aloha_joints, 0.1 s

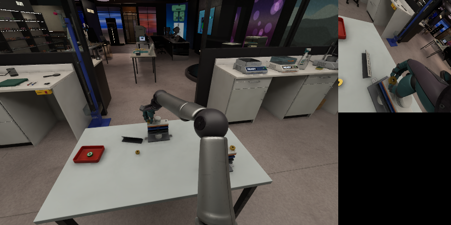R joints 17 47 36 60 -15 45 -19, 737 72 153, 0 -1 -100, 89 46 0, 21, tips 15 29 124, 24 65 125, 6 64 126, -10 40 66, -21 39 60. Torso joints 585. Base. Camera 29 130 672, 81 -22 -54, -26 -97 0
[0.294, 0.820, 0.622, 1.039, -0.255, 0.779, -0.331, 0.22, 0.015, 0.029, 0.124, 0.024, 0.065, 0.125, 0.006, 0.064, 0.126, -0.010, 0.040, 0.066, -0.021, 0.039, 0.060, 0.585, 0.000, 0.000, 0.000]

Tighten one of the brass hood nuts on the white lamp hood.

[0.184, 0.747, 0.448, 1.109, -0.303, 0.697, -0.008, 0.03, 0.017, 0.050, 0.117, 0.022, 0.055, 0.122, 0.006, 0.055, 0.122, -0.010, 0.040, 0.064, -0.020, 0.039, 0.057, 0.585, 0.000, 0.000, 0.000]
